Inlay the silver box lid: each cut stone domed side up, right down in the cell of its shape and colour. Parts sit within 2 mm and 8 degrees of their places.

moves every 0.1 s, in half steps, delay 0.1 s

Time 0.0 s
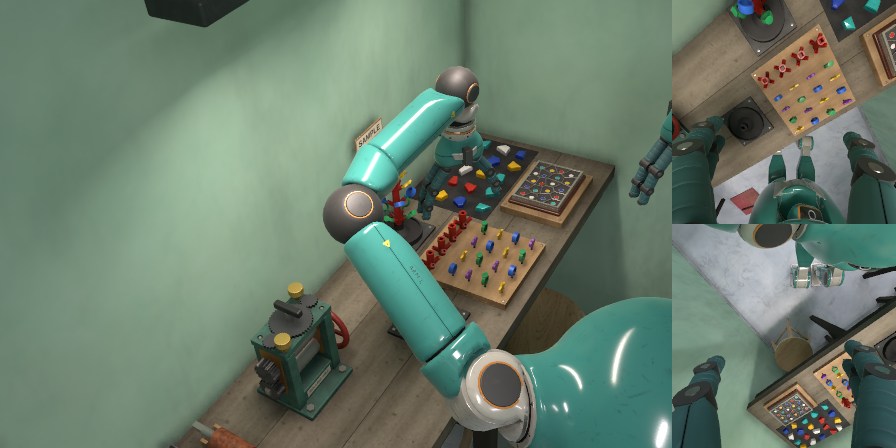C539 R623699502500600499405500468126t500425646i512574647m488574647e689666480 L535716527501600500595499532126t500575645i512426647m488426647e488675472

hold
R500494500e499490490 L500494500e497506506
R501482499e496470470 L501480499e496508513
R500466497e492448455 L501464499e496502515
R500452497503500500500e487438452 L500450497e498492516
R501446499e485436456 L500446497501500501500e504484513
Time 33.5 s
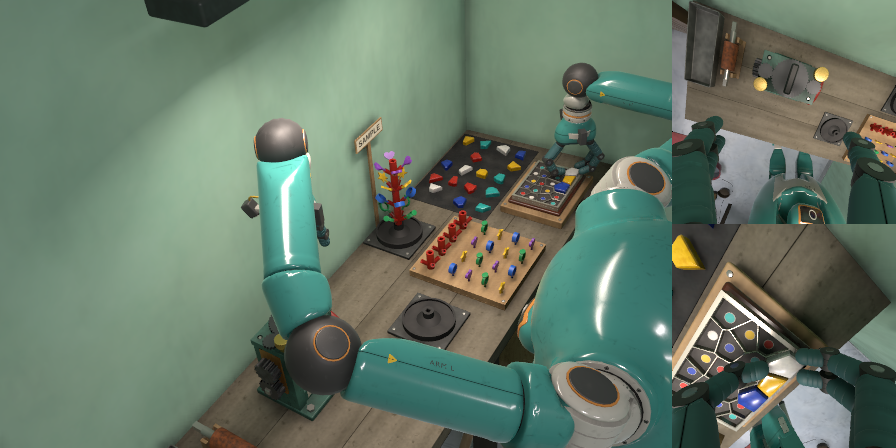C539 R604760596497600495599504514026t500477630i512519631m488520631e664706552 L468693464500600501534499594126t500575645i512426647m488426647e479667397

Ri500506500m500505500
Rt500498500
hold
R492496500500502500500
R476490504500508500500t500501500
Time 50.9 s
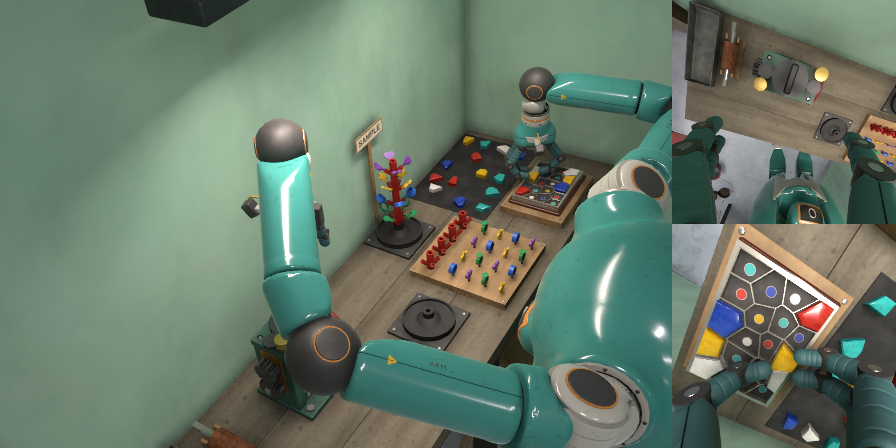C539 R583759595500600498400500501020t500479630i512517631m488515630e651707565 L468693464500600501534499594126t500575645i512426647m488426647e479668397

hold
R500500500
hold
Rt500504498i500496498m500498499
Rt500501500i500498500m500499500
R500498500t500499500i500501500m500501500
Rt500498500i500502500m500502500
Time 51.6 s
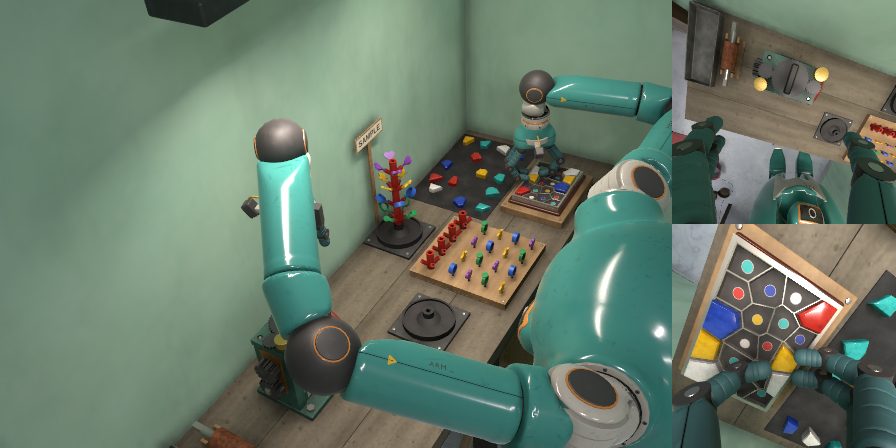C539 R583760595499600498400500502020t500479630i512517631m488515630e651707565 L468693464500600501534499594126t500575645i512426647m488426647e479668397

Rt500496500i500504500m500504500
Rt500497500i500504500m500507500
Rt500499500
Ri500502500
R500496503
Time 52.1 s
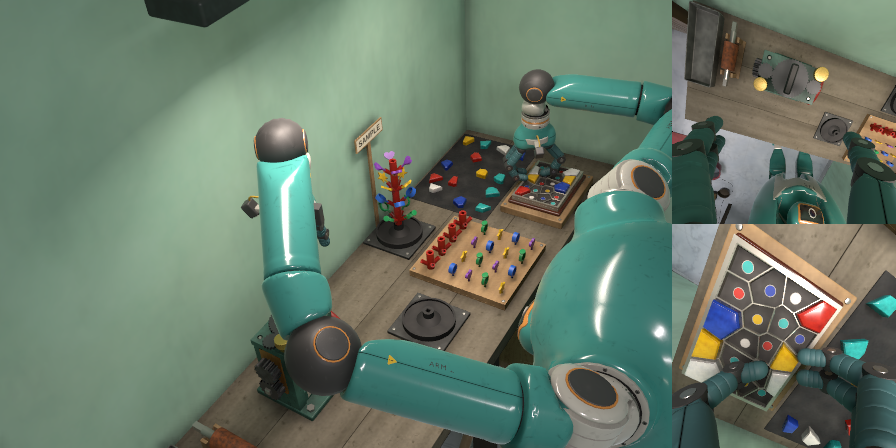C539 R583760595499600498400500501028t500476630i512521631m488521630e651707565 L468693464500600501534499594126t500575645i512426647m488426647e479668397

R500488506
R500484520500506500500
R499488548500518500500
R499496576500528500500
R499506596501534501500
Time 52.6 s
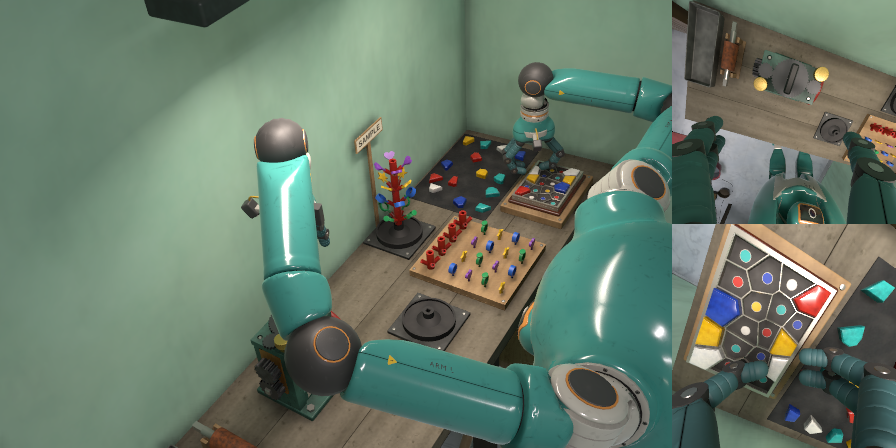C539 R583757600499600498400500507029t500476630i512522631m488522630e649706566 L468693464500600501534499594126t500575645i512426647m488426647e479668397

R499518602501536501500
R499536602501534501500
R499544591501530501500
R499536565503522500500
R501522538503514500500
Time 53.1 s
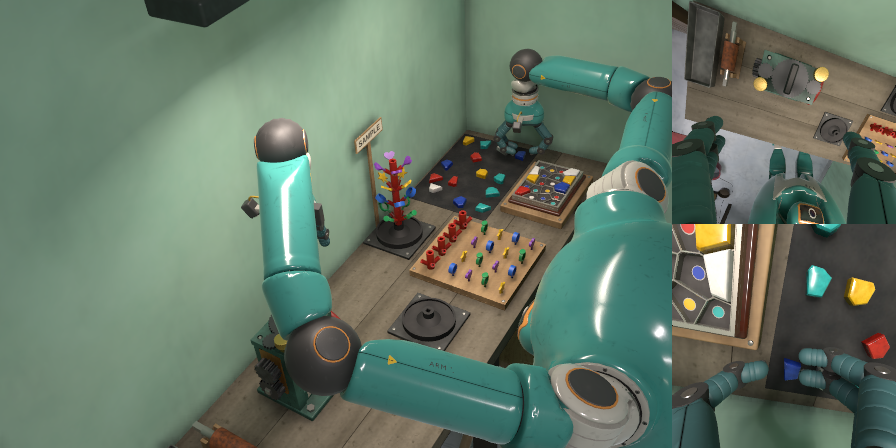C539 R582764626498600498407499538029t500476630i512522631m488522630e636703574 L468693464500600501534499594126t500575645i512426647m488426647e479668397

R501510516
hold
hold
hold
hold
R499510501t500507500i500495500m500495500
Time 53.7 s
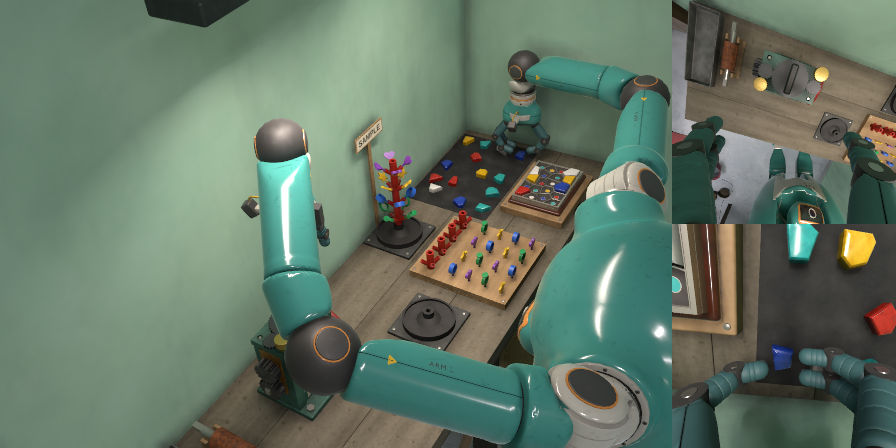C539 R582767631498600499410499544029t500476630i512522631m488522630e632703575 L468693464500600501534499594126t500575645i512426647m488426647e479668397

R497518500
R499512499i500495499m500495500
Ri500495500m500495500
Rt500502500i500495500m500495501
Rt500502499i500495500m500495500
